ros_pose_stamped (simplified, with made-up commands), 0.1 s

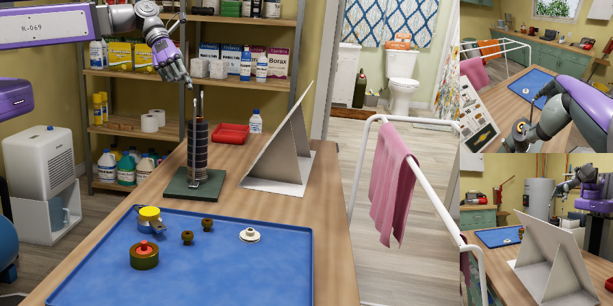R 602 198 303, 51 14 -85, 28 -96 2, 38, tips 15 8 122, 15 87 122, 7 37 87, -9 31 78, -19 32 71. Base. Camera 908 -838 503, -17 92 -34, 98 19 5
pose: {position: {x: 0.6018, y: 0.1975, z: 0.3034}, orientation: {x: -0.951, y: -0.140, z: -0.273, w: 0.031}}
gripper: {position: 0.0385}
thumb: {thumb_x: 0.0152, thumb_y: 0.0082, thumb_z: 0.1220}
index: {index_x: 0.0154, index_y: 0.0867, index_z: 0.1225}
middle: {middle_x: 0.0065, middle_y: 0.0367, middle_z: 0.0869}
ring: {ring_x: -0.0086, ring_y: 0.0312, ring_z: 0.0778}
little: {little_x: -0.0186, little_y: 0.0319, little_z: 0.0706}
base: {forward: 0.0000, left: 0.0000, turn_left: 0.000}

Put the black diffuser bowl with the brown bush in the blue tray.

pose: {position: {x: 0.5914, y: 0.2072, z: 0.2694}, orientation: {x: -0.955, y: -0.115, z: -0.271, w: 0.033}}
gripper: {position: 0.0383}
thumb: {thumb_x: 0.0151, thumb_y: 0.0083, thumb_z: 0.1220}
index: {index_x: 0.0155, index_y: 0.0867, index_z: 0.1222}
middle: {middle_x: 0.0065, middle_y: 0.0367, middle_z: 0.0870}
ring: {ring_x: -0.0087, ring_y: 0.0311, ring_z: 0.0771}
little: {little_x: -0.0177, little_y: 0.0323, little_z: 0.0704}
base: {forward: 0.0000, left: 0.0001, turn_left: 0.000}
